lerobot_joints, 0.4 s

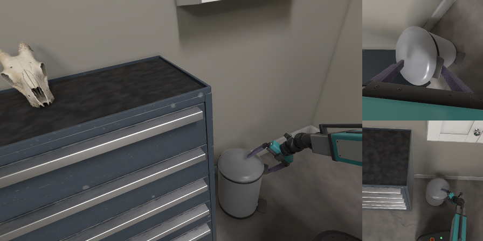R joints 30 56 83 49 -45 -1, 630 -171 413, 55 30 -78, -68 -37 -63, 126. Torso joints 440. Camera 236 534 1222, 72 -44 -54, -58 -80 -12
{"j1.pos": 30.1, "j2.pos": 55.8, "j3.pos": 83.5, "j4.pos": 49.4, "j5.pos": -44.9, "j6.pos": -1.4, "grip.pos": 98, "t1.pos": 440.1}

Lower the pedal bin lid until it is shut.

{"j1.pos": 30.4, "j2.pos": 55.0, "j3.pos": 87.5, "j4.pos": 50.9, "j5.pos": -44.4, "j6.pos": -3.2, "grip.pos": 98, "t1.pos": 440.1}
